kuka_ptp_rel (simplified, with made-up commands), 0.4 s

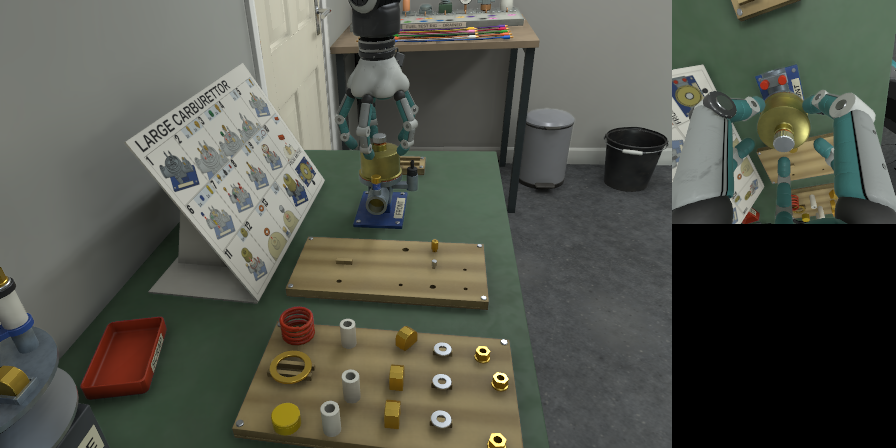R joints 16 39 83 0 58 -144, 655 -171 144, 0 0 -100, -61 79 0, 80, tips 0 -49 147, 46 -15 146, 28 39 147, -28 38 147, -46 -15 147. Torso joints 704. Base. Camera 298 615 492, 44 -74 -51, -88 -47 -7

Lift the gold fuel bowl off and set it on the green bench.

PTP_REL {A1 -0.09, A2 1.55, A3 0.28, A4 -0.02, A5 -1.63, A6 9.74}
GRIP(83.2)
